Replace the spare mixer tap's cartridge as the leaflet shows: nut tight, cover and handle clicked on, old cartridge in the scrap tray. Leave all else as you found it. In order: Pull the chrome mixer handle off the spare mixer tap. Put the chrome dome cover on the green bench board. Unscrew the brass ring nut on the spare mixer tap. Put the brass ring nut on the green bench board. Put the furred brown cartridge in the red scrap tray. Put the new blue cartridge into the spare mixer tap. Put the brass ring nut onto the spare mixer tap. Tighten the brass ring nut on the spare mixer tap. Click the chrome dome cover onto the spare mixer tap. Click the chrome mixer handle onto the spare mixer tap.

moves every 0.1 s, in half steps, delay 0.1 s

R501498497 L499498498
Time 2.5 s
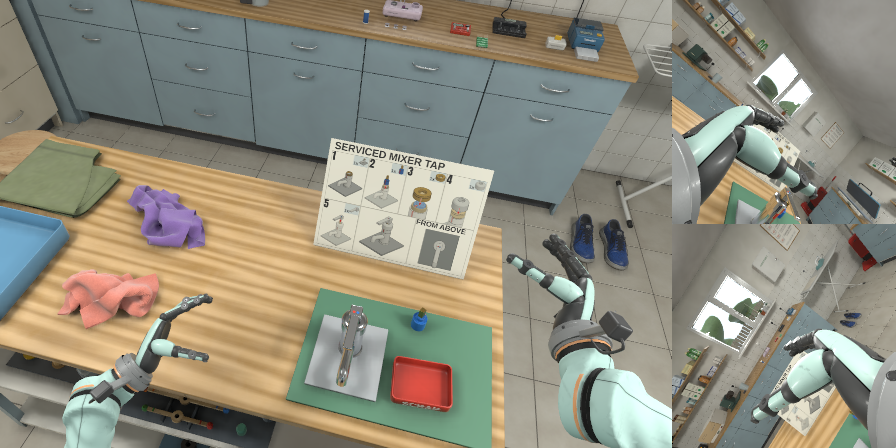C547 R571616347446489583579526555081t513490603i518589604m503590605e633640262 L453673347598483509513521403081t513510603i518411604m503411605e408736266

R501492496 L501492496e493492498
R500480494e498482494 L501480496e480472492
R499468492502500499500e498464488 L501466496502500499500e477452489
R501458489e499454492 L498456494e481440487
R501450491e501450496 L498450494e484436489
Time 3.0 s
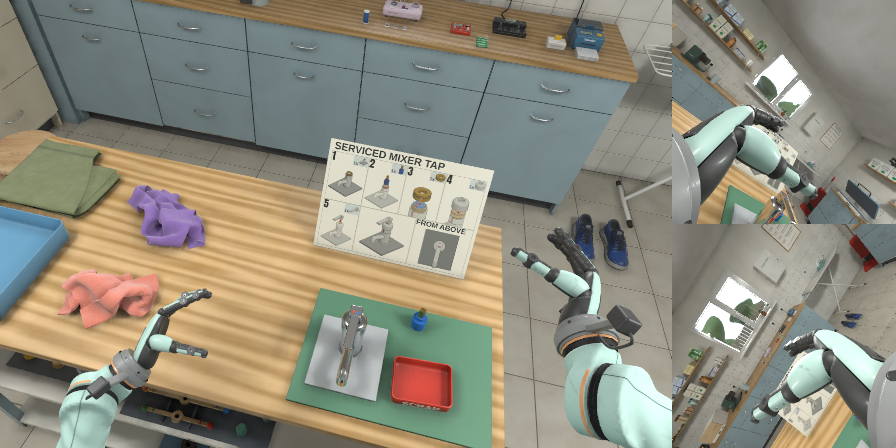C547 R570611346446488583579525555081t513490603i518589604m503590605e633636260 L453668347598482509513521403081t513510603i518411604m503411605e404730265

R501446496e497446497 L501446496e485434492
R502450499e496446493 L500450500e490440495
R500456500e496446487 L500456500e496446495
R499458498e495444485 L499458498e498450494
R501456497e494444483 L499458498e500450494
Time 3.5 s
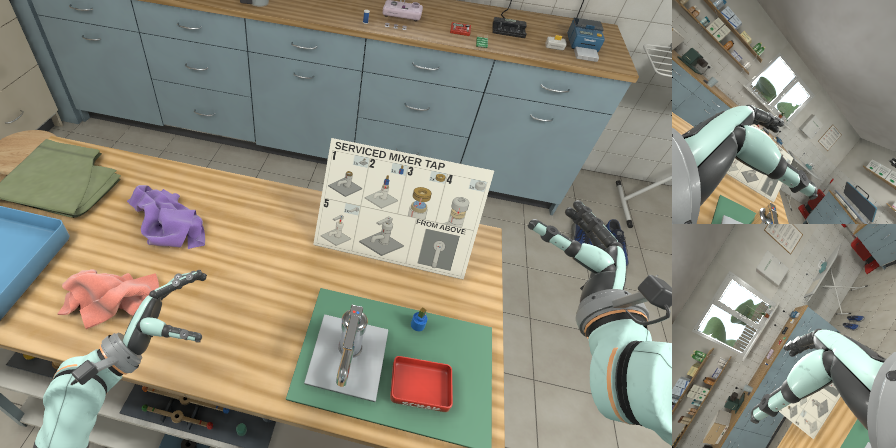C547 R571597345446488583580525555081t513490603i518589604m503590605e632621257 L453654347598482509513521403081t513510603i518411604m503411605e400713263

R501458497e492444484 L499458498e501452496
R499460498e493444485 L499460498e501454496
R499460498e494446487 L501462497e503456495
R500460500e493444485 L500460500e501454496
R500460500e492446488 L500460500e501454497
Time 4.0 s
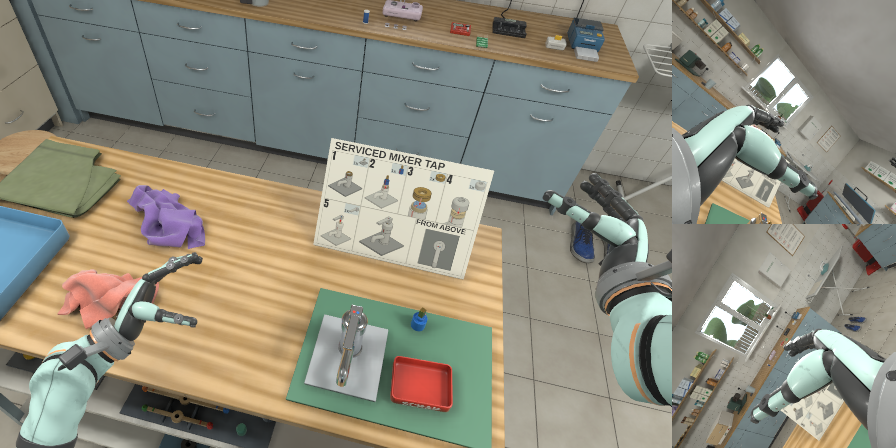C547 R571586346446488583579525555081t513490603i518589604m503590605e630605253 L453644347598482509513521403081t513510603i518411604m503411605e400700261

R499460498e494448489 L499460498e501456497
R499460498e492448490 L499462498e501456496
R500466500e496450493 L500468500e503458495
R500478500498500501500e499460498 L500478500e508468493
Re500478500 L499490498498500501500e505484496
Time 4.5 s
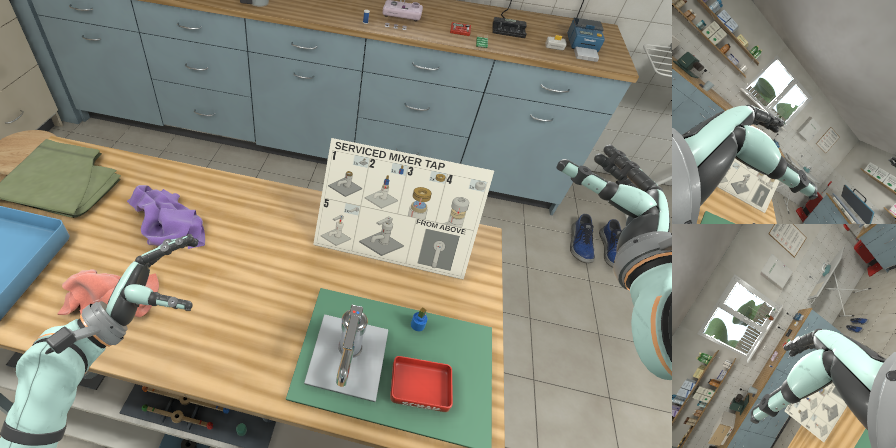C547 R570577346446488583579525555081t513490603i518589604m503590605e629591250 L453634347598482509513521403081t513510603i518411604m503411605e401687260

Le499496498
hold
R499494498
hold
hold
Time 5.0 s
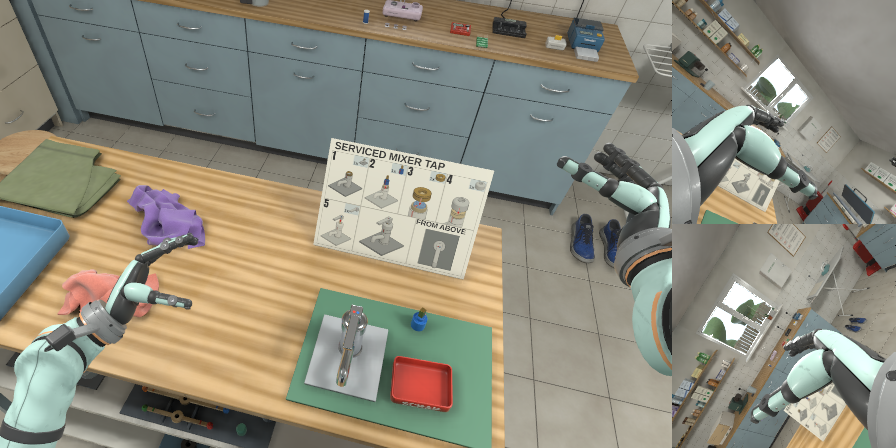C547 R571577347446489583579526555081t513490603i518589604m503590605e629588250 L453634347598483509513520403081t513510603i518411604m503411605e401685259

B503505496
B509513489
L494498502 B515522481
B521532473
B527540466
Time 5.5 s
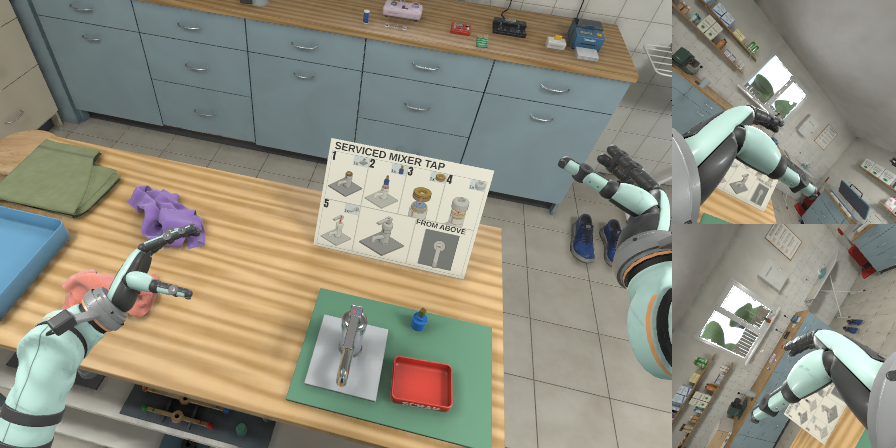C547 R570577346450488585582526552081t513490603i518589604m503590605e623588249 L452633353598483505508521403081t513510603i518411604m503411605e397685266

B531545461
B534549457
B536552455
B536552454
B535551455
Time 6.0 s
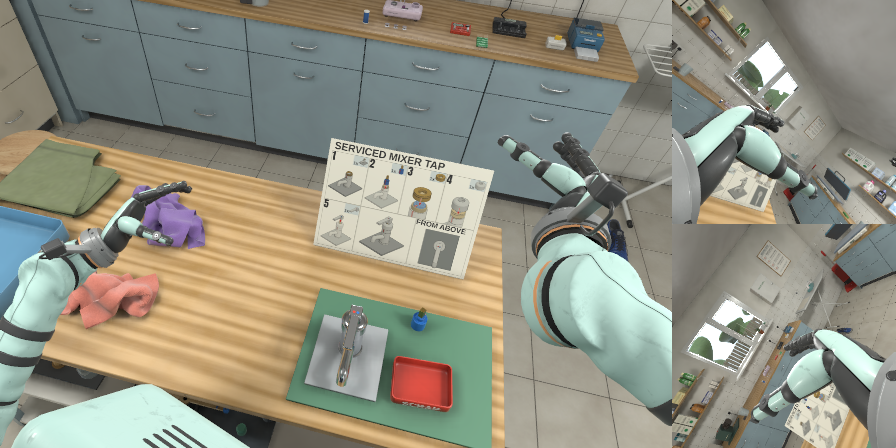C547 R557577353464489592589526538081t513490603i518589604m503590605e598588247 L442634377598483489493520402081t513510603i518411604m503411605e376685298

B533548459
B529543464
B524536469
B519528476
B512518484
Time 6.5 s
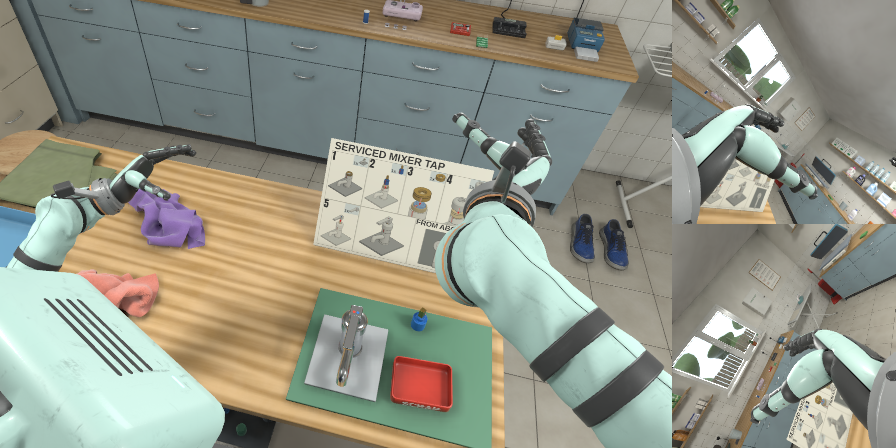C547 R548576360477489597593525525081t513490603i518589604m503590605e573588248 L438634400595482476479520404081t513510603i518411604m503411605e361685332

B505508493
hold
hold
hold
hold
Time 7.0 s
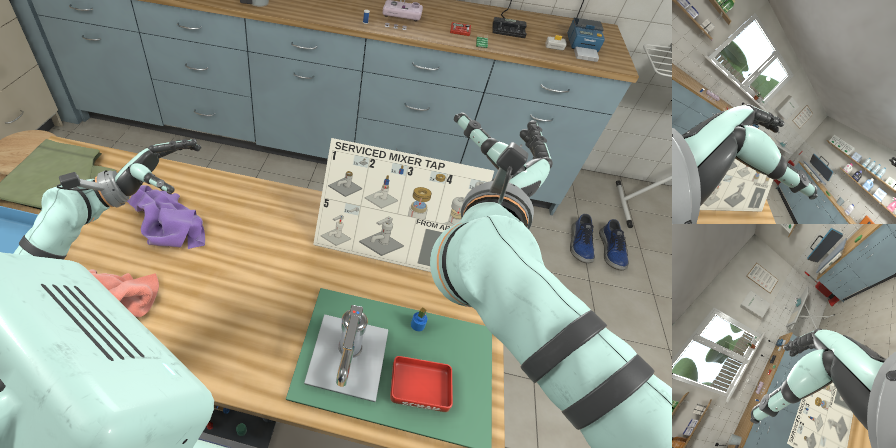C547 R549576359479488597594526523081t513490603i518589604m503590605e569589249 L439633401595483474477521405081t513510603i518411604m503411605e359685338

hold
hold
hold
hold
hold
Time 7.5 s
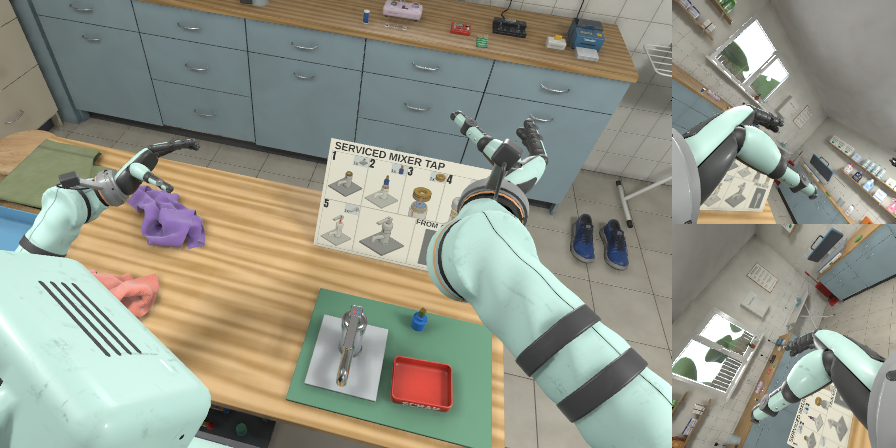C547 R548577360479489597594526523081t513490603i518589604m503590605e568588249 L439634403595483474477520405081t513510603i518411604m503411605e359685338

hold
E505508
E513520
E517527
hold
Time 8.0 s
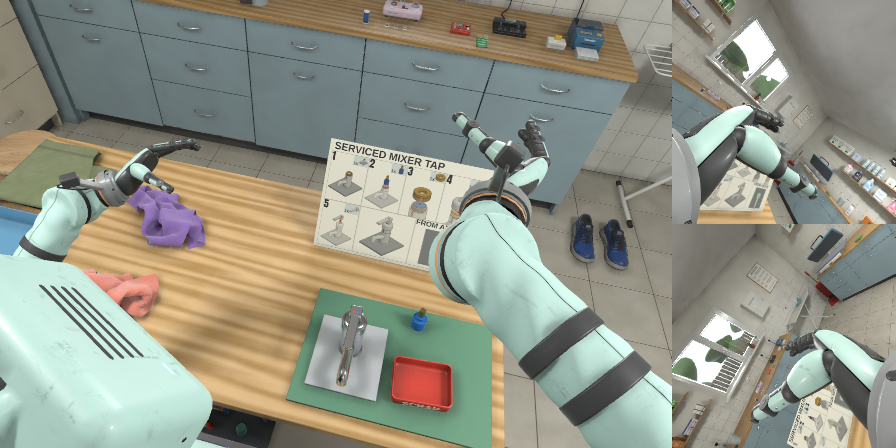C547 R548577360479489597594526523081t513490603i518589604m503590605e568588249 L439634402595483474477520405081t513510603i518411604m503411605e359685338

hold
hold
hold
hold
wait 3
R499500498498498501500
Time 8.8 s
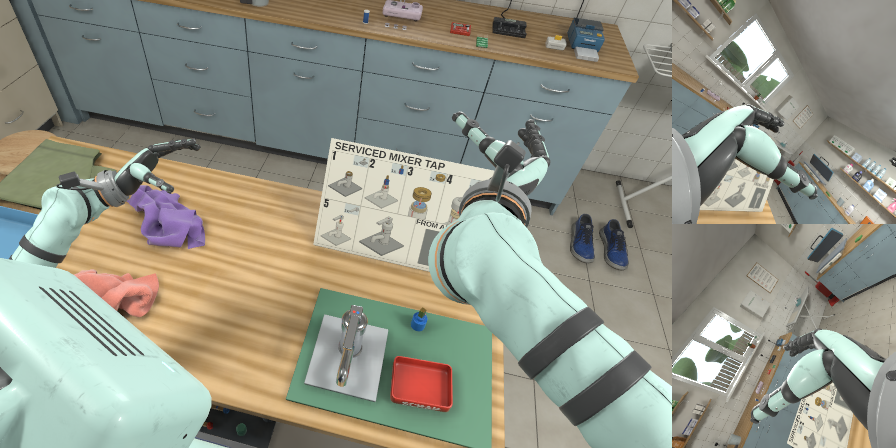C547 R548577360479489597594526523081t513490603i518589604m503590605e568588249 L439634402595483474477520405081t513510603i518411604m503411605e359685338

R497506500496496505500
R494514502494492509500
R490522507491488514500
R487530509488484521500e508508504
R481536508486480525500e511512505
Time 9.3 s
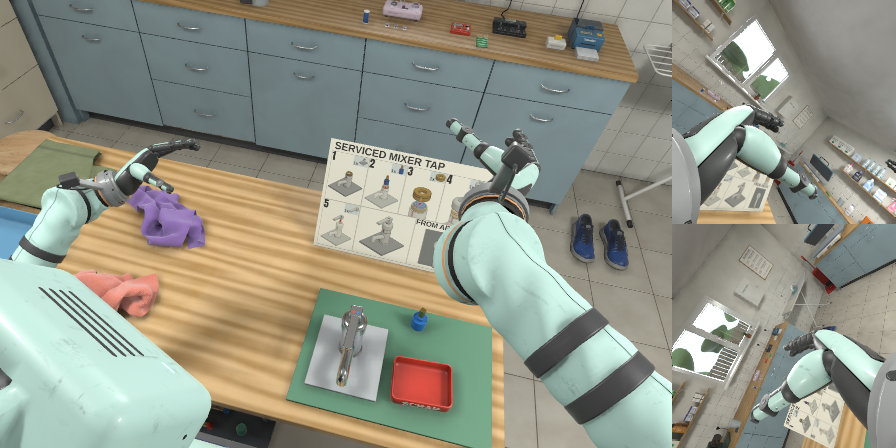C547 R546581361473492596589536528081t513490603i518589604m503590605e570590250 L439634402595483474477520405081t513510603i518411604m503411605e359685338

R473538507485476531500e516520508
R467538506484472536500e519526509
R462534505486466542500e521530512
R455526503489464550500e524532512
R453514500491462556500e523536515
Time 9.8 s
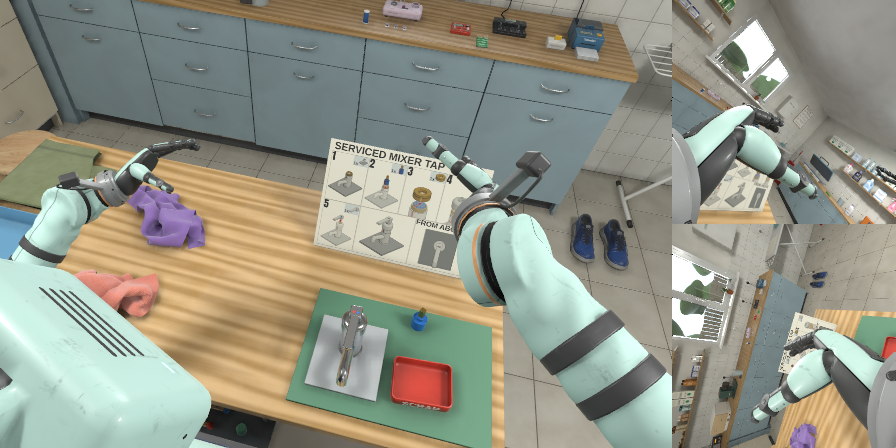C547 R537592364451490587561567542081t513490603i518589604m503590605e574596252 L439634402595483474477520405081t513510603i518411604m503411605e359685338

R456500497496462562500e523542515
R462484495502466570500
R474470494503468576500
R492458496507474581500e523550518
R517452503509482587500e520550518
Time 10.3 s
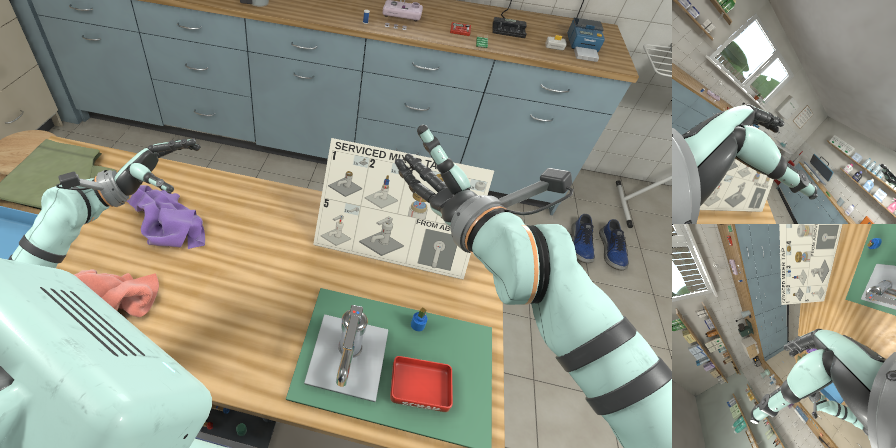C547 R527588363444454569493585552081t513490603i518589604m503590605e581607256 L439634402595483474477520405081t513510603i518411604m503411605e359685339

R543452508508490593500e521560519
R568462515503498594500e518562522
R590480526499508594500
R606506534492516595500e512562521
R614536538484520593500e510566520
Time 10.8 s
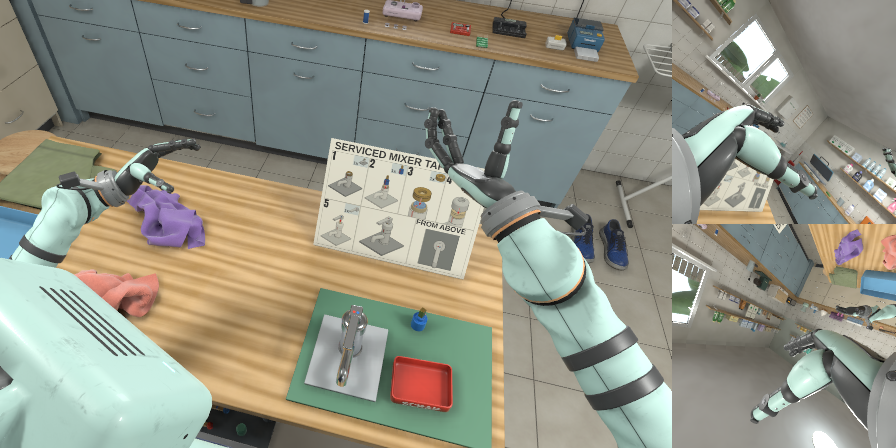C547 R547578368501424565430546555081t513490603i518589604m503590605e585621261 L439634402595483474477520405081t513510603i518411604m503411605e359685338

R614572541474524590500e507566517
R604604541463524586500e502564520
R586630537454522580500e500562517
R560650528445518574500e497558517
R534662520440512568500e494558519
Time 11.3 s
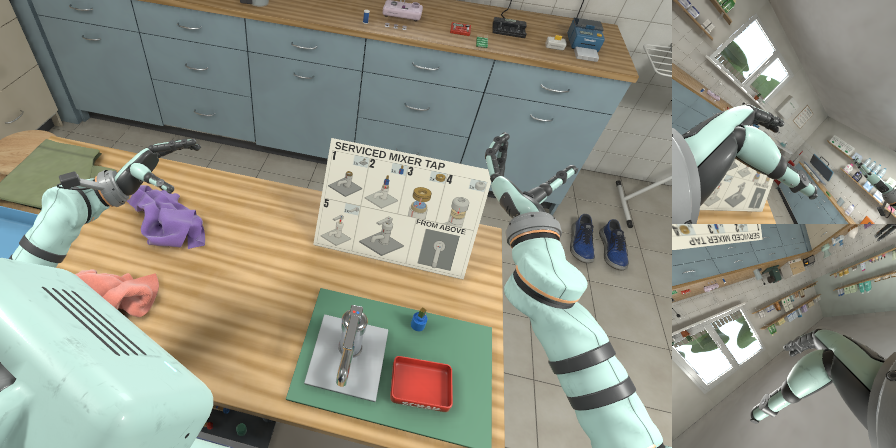C547 R577607380562475574424503565081t513490603i518589604m503590605e587639266 L439634402595483474477520405081t513510603i518411604m503411605e359685339

R509666509437504560500e491556519
R488660497435498554500e490550517
R474652484435492547500e487550519
R470640475438486540500e484552519
R469628468441480535500e480556517
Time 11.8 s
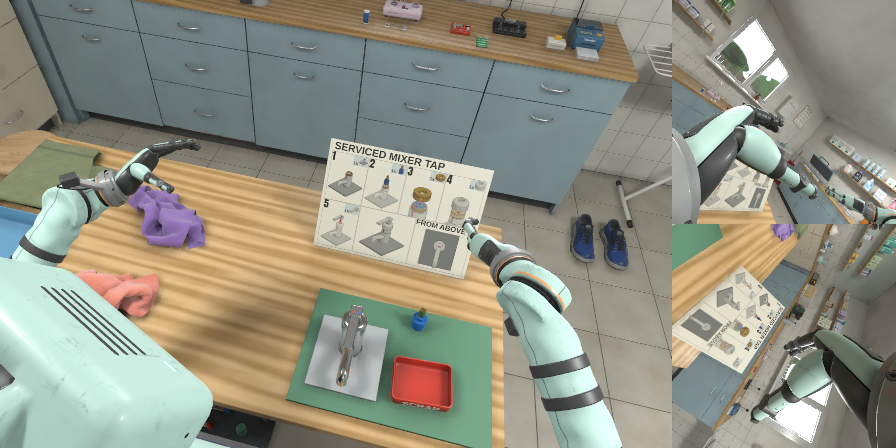C547 R576654379556550566423502563081t513490603i518589604m503590605e584655270 L439634402595483474477520405081t513510603i518411604m503411605e359685338

R473616463447476529500e477556516
R478602459455472523500e476552515
R484584460464470519500e478546514
R487570465473472517500e478540514
R489556471478476514500e479532512
